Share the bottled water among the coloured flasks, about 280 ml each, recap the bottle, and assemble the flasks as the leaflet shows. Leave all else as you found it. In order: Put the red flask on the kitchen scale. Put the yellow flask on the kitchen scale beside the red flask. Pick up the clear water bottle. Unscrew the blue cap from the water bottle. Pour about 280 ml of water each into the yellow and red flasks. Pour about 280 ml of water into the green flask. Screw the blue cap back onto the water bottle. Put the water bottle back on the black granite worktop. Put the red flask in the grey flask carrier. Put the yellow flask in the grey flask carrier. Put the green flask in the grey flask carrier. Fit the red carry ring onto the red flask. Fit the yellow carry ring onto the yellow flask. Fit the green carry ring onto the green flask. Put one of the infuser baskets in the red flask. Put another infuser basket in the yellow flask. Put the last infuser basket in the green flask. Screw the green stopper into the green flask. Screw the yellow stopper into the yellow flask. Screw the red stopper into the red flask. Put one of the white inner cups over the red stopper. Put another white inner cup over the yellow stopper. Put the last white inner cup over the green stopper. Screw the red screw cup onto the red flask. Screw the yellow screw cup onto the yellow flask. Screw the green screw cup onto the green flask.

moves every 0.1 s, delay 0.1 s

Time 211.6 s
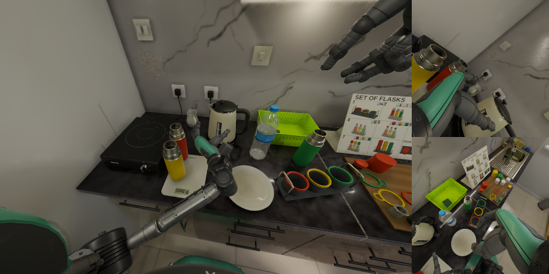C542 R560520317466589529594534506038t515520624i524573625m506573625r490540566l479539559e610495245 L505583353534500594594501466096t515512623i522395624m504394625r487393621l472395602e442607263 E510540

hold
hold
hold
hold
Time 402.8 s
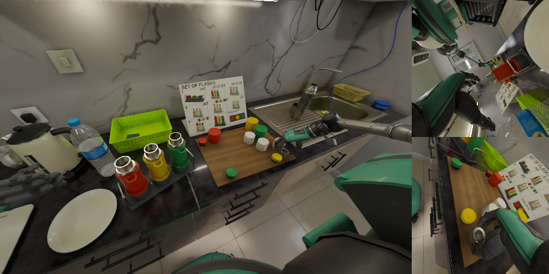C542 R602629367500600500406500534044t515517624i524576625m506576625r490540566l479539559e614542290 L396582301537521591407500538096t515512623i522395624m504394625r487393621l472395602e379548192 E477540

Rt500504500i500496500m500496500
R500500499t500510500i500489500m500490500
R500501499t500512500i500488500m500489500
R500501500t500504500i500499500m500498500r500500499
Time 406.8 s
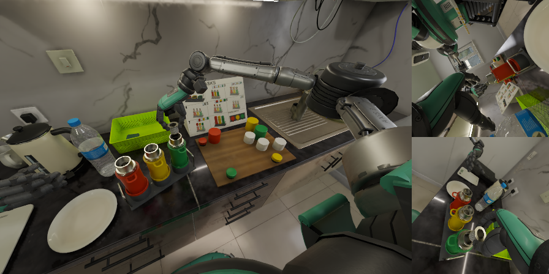C542 R472577349500600500402500482024t515528624i524568625m506567625r490543556l478542551e572532322 L396582301537521590407500538096t515512623i522395624m504394625r487393621l472395602e379548192 E477540

hold
hold
hold
hold
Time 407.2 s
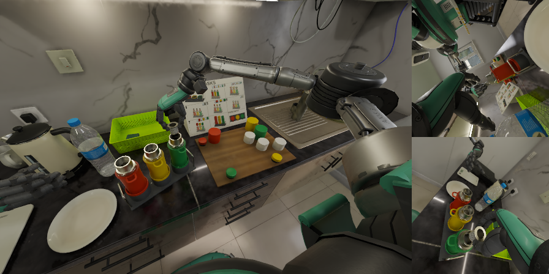C542 R472577349500600500402500482024t515528624i524567625m506567625r490543556l478542551e572532322 L396582301537521590407500538096t515512623i522395624m504394625r487393621l472395602e379548192 E477540

hold
hold
hold
hold
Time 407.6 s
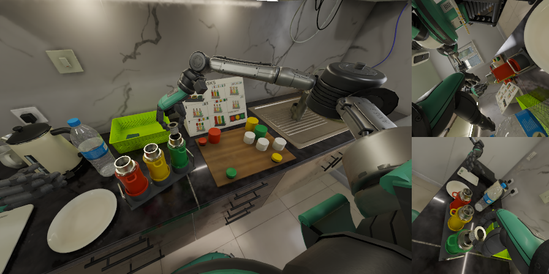C542 R472577349500600500402500482024t515528624i524567625m506567625r490543556l478542551e572532322 L396582301537521590407500538096t515512623i522395624m504394625r487393621l472395602e379548192 E477540

hold
hold
hold
hold
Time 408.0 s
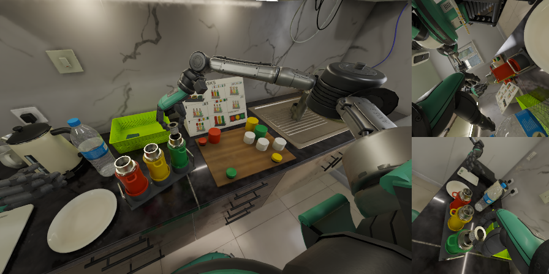C542 R472577349500600500402500482024t515528624i524567625m506567625r490543556l478542551e572532322 L396582301537521590407500538096t515512623i522395624m504394625r487393621l472395602e379548192 E477540

hold
hold
hold
hold
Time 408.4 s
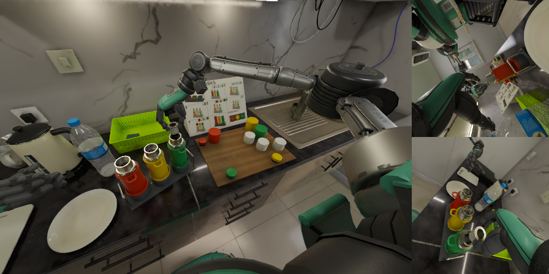C542 R472577349500600500402500482024t515528624i524567625m506567625r490543556l478542551e572532322 L396582301537521590407500538096t515512623i522395624m504394625r487393621l472395602e379548192 E477540

hold
R501503499504500503500
R502507499506500506500
R502509499506500506500
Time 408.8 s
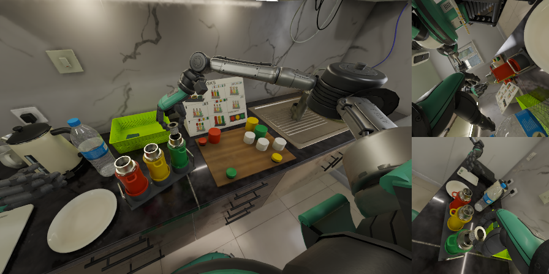C542 R473578349497600503402498482024t515528624i524567625m506567625r490543556l478542551e575533321 L396582301537521590407500538096t515512623i522395624m504394625r487393621l472395602e379548192 E477540

R502509499504500504500
R500510499
R500510500
R500510500
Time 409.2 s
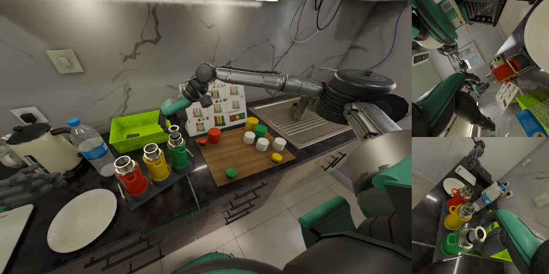C542 R473582349492599508402494482024t515528624i524567625m506567625r490543556l478542551e577535321 L396582301537521590407500538096t515512623i522395624m504394625r487393621l472395602e378548192 E477540

R500509500
hold
hold
hold
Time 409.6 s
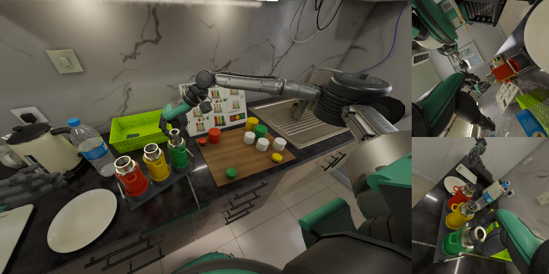C542 R473585349492599508402494482024t515528624i524567625m506567625r490543556l478542551e577536321 L396582301537521590407500538096t515512623i522395624m504394625r487393621l472395602e379548192 E477540

R500500500
hold
hold
hold
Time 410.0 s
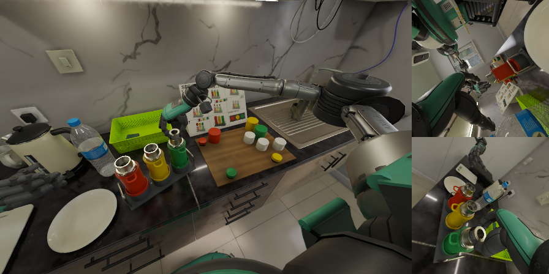C542 R473585349492599508402494482024t515528624i524567625m506567625r490543556l478542551e577536321 L396582301537521590407500538096t515512623i522395624m504394625r487393621l472395602e379548192 E477540

hold
hold
hold
hold
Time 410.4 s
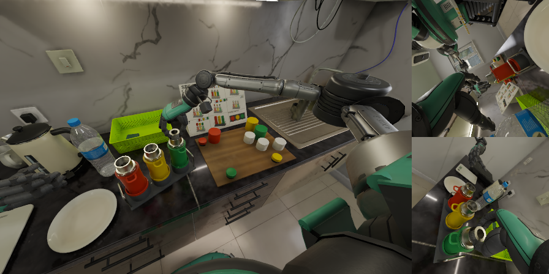C542 R473585349492599508402494482024t515528624i524567625m506567625r490543556l478542551e577536321 L396582301537521590407500538096t515512623i522395624m504394625r487393621l472395602e379548192 E477540

Rt501507499i499495499m500495498
hold
hold
hold
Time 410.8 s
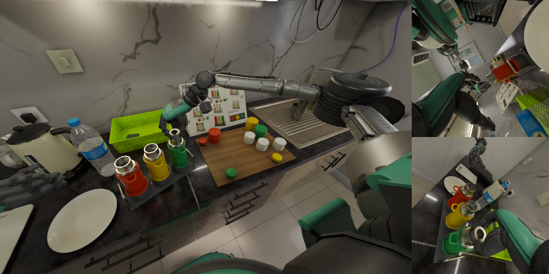C542 R473585349492599508402494482024t516527624i524567625m506566624r490543556l478542551e577536321 L396582301537521590407500538096t515512623i522395624m504394625r487393621l472395602e379548192 E477540

hold
hold
hold
hold
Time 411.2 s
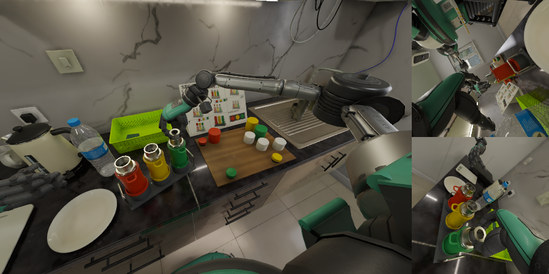C542 R473585349492599508402494482024t516527624i524567625m506566624r490543556l478542551e577536321 L396582301537521590407500538096t515512623i522395624m504394625r487393621l472395602e379548192 E477540

hold
hold
hold
hold
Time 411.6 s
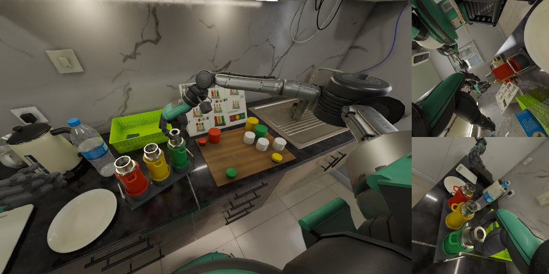C542 R473585349492599508402494482024t516527624i524567625m506566624r490543556l478542551e577536321 L396582301537521590407500538096t515512623i522395624m504394625r487393621l472395602e379548192 E477540

hold
Rt500509498m500496499
hold
hold
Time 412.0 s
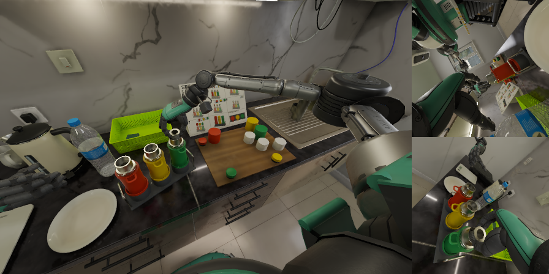C542 R473585349492599508402494482024t516527624i524567625m506566625r490543556l478542551e577536321 L396582301537521590407500538096t515512623i522395624m504394625r487393621l472395602e379548192 E477540

hold
hold
hold
hold
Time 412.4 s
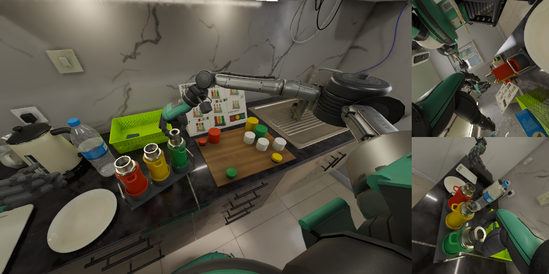C542 R473585349492599508402494482024t515527624i524567625m506566625r490543556l478542551e577536321 L396582301537521590407500538096t515512623i522395624m504394625r487393621l472395602e379548192 E477540

hold
hold
hold
hold
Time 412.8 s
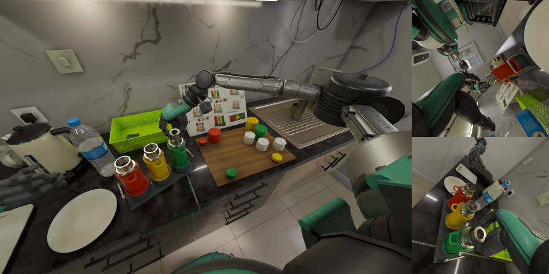C542 R473585349492599508402494482024t515527624i524567625m506566625r490543556l478542551e577536321 L396582301537521590407500538096t515512623i522395624m504394625r487393621l472395602e379548192 E477540

hold
hold
hold
hold
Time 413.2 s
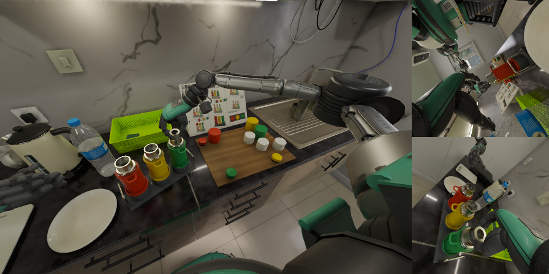C542 R473585349492599508402494482024t515527624i524567625m506566625r490543556l478542551e577536321 L396582301537521590407500538096t515512623i522395624m504394625r487393621l472395602e379548192 E477540

hold
hold
hold
hold
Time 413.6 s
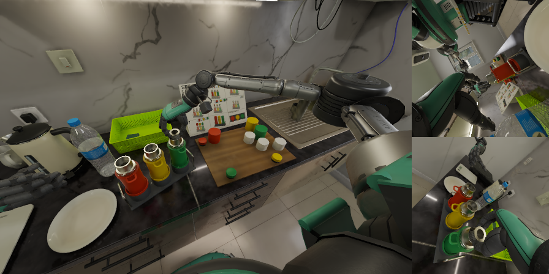C542 R473585349492599508402494482024t515527624i524567625m506566625r490543556l478542551e577536321 L396582301537521590407500538096t515512623i522395624m504394625r487393621l472395602e379548192 E477540

hold
hold
hold
hold
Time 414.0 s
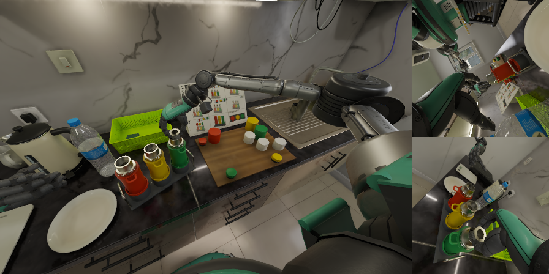C542 R473585349492599508402494482024t515527624i524567625m506566625r490543556l478542551e577536321 L396582301537521590407500538096t515512623i522395624m504394625r487393621l472395602e379548192 E477540

hold
hold
hold
R500499500t500506499i499497499m500498499 L497500492t500490502i499509502m500504500r500504500l500503502
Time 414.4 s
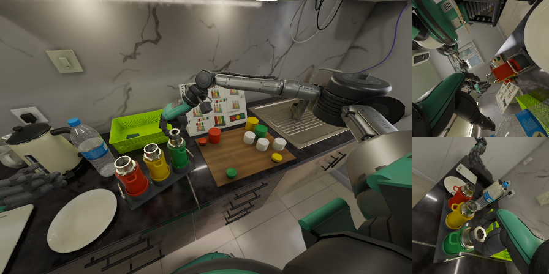C542 R473585349492599508402494482024t515527624i524567625m506566625r490543556l478542551e577536321 L396582301537521590407500538096t515512623i522395624m504394625r487393621l472395602e379548192 E477540

Rt500501500i500499500m500499500 L493500481t500489502i499510502m500510500r500510500l501507504
Rt500499500i500501500m500501500 L487499468m500512500r500512500l501509505
R501499499t500499500i500502500m500501500 L484500458t500494500i500505500m500511500r500510500l501508504
Rt500498500i500502500m500502500 L488506456498499501500t500496500m500505500l500504502
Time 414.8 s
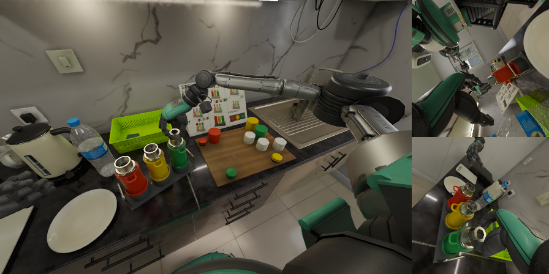C542 R473585349492599508402494482027t515526624i524568625m506567625r490543556l478542551e577536321 L392582291537521591407500538082t515502625i521404626m504404625r487403622l473403606e380535186 E477540

Rt500498500i500503500m500503500 L497514461496498502500i500503500m500503500r500503500l500501501
Rt500493500i500507500m500508500r500499502l500499501 L514524481494496503500t500496500i500501500m500502500
Rt500488500i500512500m500513500r500497503l501498505 L529532502492495504500t500489501i500505501m500504500
Rt500483500i500516500m500516500r500499505l501499504 L539533513492495505500t500499500i500499500m500501500
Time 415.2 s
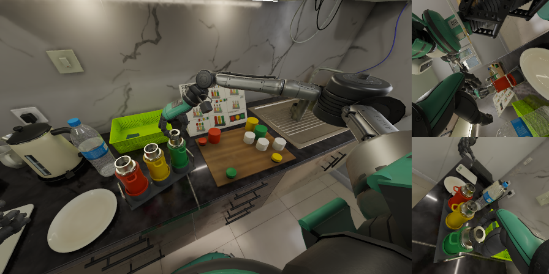C542 R473585349492599508402494482036t515522624i524573625m506573625r490542557l478541551e577536321 L394590279532528591406499533074t515497625i521407626m504408625r487407622l473406607e381526184 E477540

R500499500m500513500r500499503l501498504 L541530514493495505500t500503500i500500499m500499500
R505493498m500507500r500501505l501499504 L539524512495495504500i500499499
R512488496500499500500r500499505l500499504 L537519510497496504500
R527489493499498499500r500499505l500501503e522496490 L541517510498496504500
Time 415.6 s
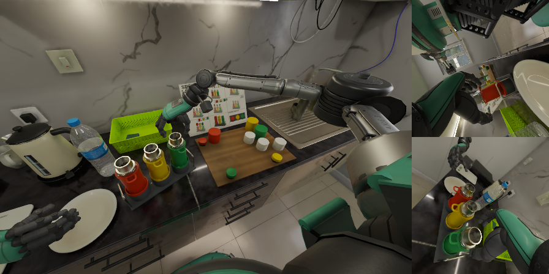C542 R474583348492599508402494482065t515507624i524587625m506587625r490541562l479539557e580535320 L410603285523538590404496526074t515498625i521408625m504408625r487408622l473406607e380530185 E477540

R542494491498497498500l500500502e532497484 L546517512498496505500
R551499490498497498500e538500478 L547516512499496505500
R552503490498497497500 L546514512500495504500
R549505490498497497500 L543511512501495503500
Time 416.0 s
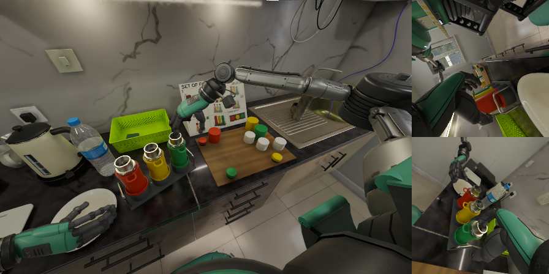C542 R492581344494600506402495479066t515506624i524587625m506587625r490540566l478539560e594535311 L428610290515540590403489521075t515498625i521408625m504408625r487408622l473406607e379541186 E477540

R543507491498497497500 L539511511501495503500
R529505494 L528506509501497502500
R517505496499498499500 L517502506501498501500
R510505498 L511502504501499501500
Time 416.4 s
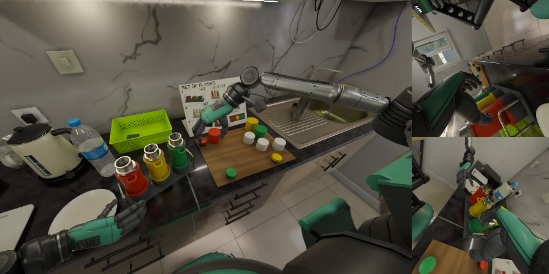C542 R507584341497600504403498475066t515506624i524587625m506587625r490540566l478539560e603537304 L443614294507539592402485514075t515498625i521408625m504408625r487408622l473406607e380553189 E477540

R509504498499499499500 L510502503501499501500
R510503498 L510502503501498500500
R511503498 L510502503
R510504498499499499500 L511502503501499501500
